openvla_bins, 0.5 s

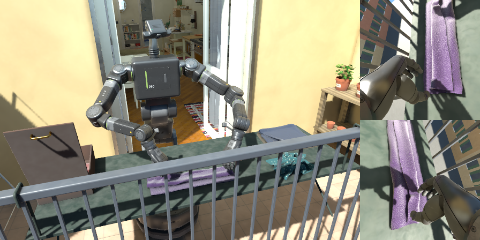R -107 262 1326, -13 88 46, 89 31 -34, 49, tips 15 15 124, 21 79 125, 4 79 125, -12 79 122, -27 81 109. L 266 229 1353, 18 87 46, 72 -44 54, 49, tips 15 -15 125, 21 -79 126, 4 -79 126, -13 -79 122, -27 -81 109. Base. Camera 1623, -4 -91 -42

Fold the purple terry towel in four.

127 133 116 115 84 95 131 128 128 128 128 128 128 128 128 128 128 128 128 128 128 128 132 131 124 117 164 152 129 128 128 128 128 128 128 128 128 128 128 128 128 128 128 128 128 128 128
